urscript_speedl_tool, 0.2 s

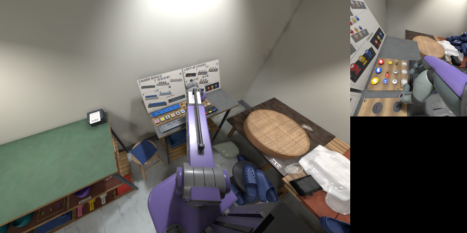R 202 684 766, -13 93 35, 99 12 6, 13, tips 18 25 104, 18 70 106, 7 36 87, -8 31 78, -18 32 70. Base. Head -31 50. Camera 814, 0 77 64, 100 0 0

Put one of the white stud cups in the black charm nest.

speedl(in_tool([-0.026, 0.068, 0.103, 0.01, -0.10, 0.01]), a=5)
rq_move(217)
set_thumb([0.000, 0.000, 0.000])
set_index([0.000, 0.000, 0.000])
set_middle([0.000, 0.000, 0.000])
set_ring([0.000, 0.000, 0.000])
set_little([0.000, 0.000, 0.000])
set_base([0.000, 0.000, 0.00])
set_head([0.00, 0.00])
